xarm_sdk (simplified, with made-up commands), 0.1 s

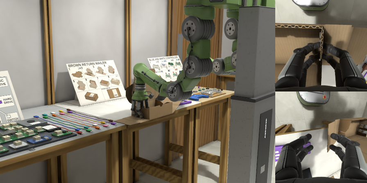R 464 -251 106, 0 43 -90, 1 90 43, 51, tips 18 -33 147, 18 34 147, -18 33 146, -18 -32 146. L 483 127 16, 0 0 -100, 0 100 0, 0, tips 19 6 145, 18 -7 145, -18 -6 144, -18 7 144. Base. Camera -755 1527 500, 66 -73 -18, -74 -67 0
right.set_servo_cartesian([463.7, -250.8, 106.2, 154.5, -0.2, 179.6])
right.set_gripper_position(341)
right.move_thumb(18.3, -33.0, 146.8)
right.move_index(18.4, 33.6, 146.8)
right.move_middle(-18.4, 32.5, 146.4)
right.move_ring(-18.4, -32.0, 146.3)
left.set_servo_cartesian([482.9, 126.9, 16.2, -180.0, 0.2, 179.8])
left.set_gripper_position(0)
left.move_thumb(19.2, 6.1, 144.7)
left.move_index(18.4, -7.4, 145.3)
left.move_middle(-18.4, -6.4, 144.2)
left.move_ring(-18.4, 7.1, 144.4)
base.move(0.0, 0.0, 0.0)

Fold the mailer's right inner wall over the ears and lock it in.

right.set_servo_cartesian([473.4, -262.8, 71.2, 155.2, 0.0, 179.5])
right.set_gripper_position(339)
right.move_thumb(18.3, -33.4, 146.9)
right.move_index(18.4, 33.5, 146.7)
right.move_middle(-18.4, 32.6, 146.9)
right.move_ring(-18.4, -32.2, 146.3)
left.set_servo_cartesian([481.2, 127.4, 8.0, -180.1, -0.2, 179.8])
left.move_thumb(19.5, -5.9, 138.5)
left.move_index(18.4, 4.1, 141.8)
left.move_middle(-18.4, 8.9, 136.7)
left.move_ring(-18.4, -8.3, 137.0)
base.move(0.0, 0.1, 0.0)
